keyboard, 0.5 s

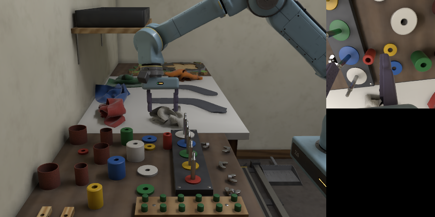R -32 296 892, 1 96 -27, -100 1 -2, 63. Base. Camera 444, 0 32 95, 100 0 0

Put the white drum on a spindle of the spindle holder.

> a69 f54 s16 k4 e21 j1
